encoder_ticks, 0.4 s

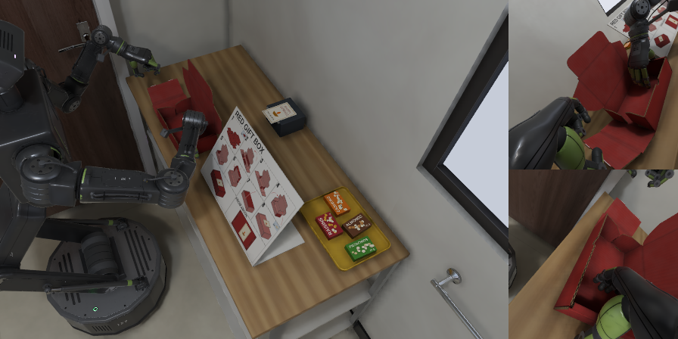R joints 73 21 -86 82 85 -58 -29, 492 6 24, 6 -15 -99, 7 99 -15, 87, tips 14 -3 125, 21 103 124, 3 95 125, -12 97 121, -28 97 106. L joints 13 30 22 120 63 -91 -23, 443 308 147, 25 -16 -95, -79 53 -30, 27, tips 16 -18 106, 16 -77 108, 6 -43 74, -10 -40 66, -21 -40 59. Torso joints 393. Base. Camera 234 -984 1188, 29 54 -79, 90 -44 3
2876,2290,1064,2983,3010,1389,1713,87,14,-3,125,21,103,124,3,95,125,-12,97,121,-28,97,106,2192,2392,2302,3414,2770,1013,1785,27,16,-18,106,16,-77,108,6,-43,74,-10,-40,66,-21,-40,59,393,0,0,2048

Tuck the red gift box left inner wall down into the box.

2875,2281,1055,2974,3004,1383,1715,87,14,-3,125,21,98,125,5,98,126,-12,97,121,-28,98,106,2180,2386,2317,3424,2753,1016,1800,27,17,-17,107,16,-77,107,6,-43,74,-10,-40,65,-21,-40,59,393,0,0,2048
